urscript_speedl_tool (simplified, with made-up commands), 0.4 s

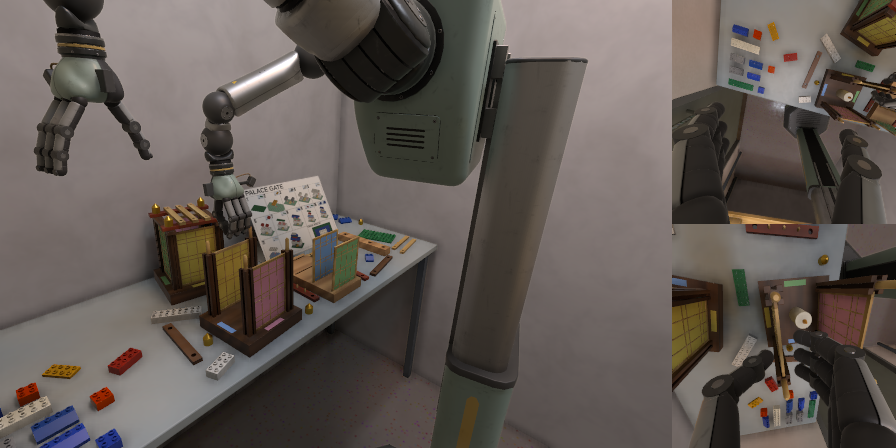R -265 342 859, 12 99 -9, 81 -15 -57, 23, tips 0 -21 145, 23 20 147, 0 19 147, -23 19 147. L -379 107 570, -1 100 1, 46 0 89, 126, tips 0 76 145, 23 -74 147, 0 -74 147, -23 -74 147. Base. Camera 604, 1 34 94, 100 -4 0

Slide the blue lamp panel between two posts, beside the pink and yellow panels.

right: speedl(in_tool([0.064, 0.031, -0.079, 0.02, -0.01, 0.02]), a=5)
right: rq_move(193)
right: set_thumb([0.000, -0.009, 0.000])
right: set_index([0.000, 0.010, 0.000])
right: set_middle([0.000, 0.010, 0.000])
right: set_ring([0.000, 0.010, 0.000])
left: speedl(in_tool([0.000, 0.000, 0.000, 0.00, 0.00, 0.00]), a=5)
left: rq_move(0)
left: set_thumb([0.000, 0.000, 0.000])
left: set_index([0.000, 0.000, 0.000])
left: set_middle([0.000, 0.000, 0.000])
left: set_ring([0.000, 0.000, 0.000])
set_base([0.000, 0.000, 0.000])
